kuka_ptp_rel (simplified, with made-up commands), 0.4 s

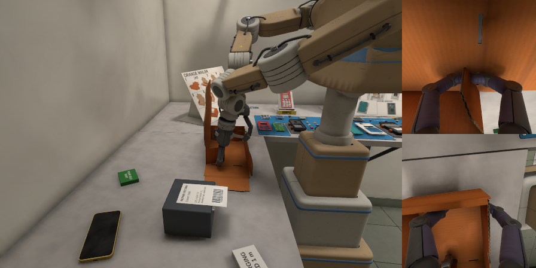R joints 84 -3 -125 80 -60 1 5, 337 -107 38, -5 -8 -100, -98 18 3, 61, tips 0 -42 147, 0 36 149. L joints 59 1 -86 56 -64 -33 44, 420 75 -1, 16 -4 -99, 2 100 -3, 0, tips 0 9 127, 0 -5 128. Torso joints 593. Base. Camera 414 800 412, 9 -92 -38, -100 -9 -1

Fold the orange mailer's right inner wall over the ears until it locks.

R: PTP_REL {A1 1.89, A2 -0.08, A3 -3.76, A4 3.69, A5 1.74, A6 -1.49, A7 -12.89}
R: GRIP(99.7)
R: SET_thumb({thumb_x 0.0, thumb_y 1.4, thumb_z -0.7})
R: SET_index({index_x 0.0, index_y -1.3, index_z -0.3})
L: GRIP(0.1)
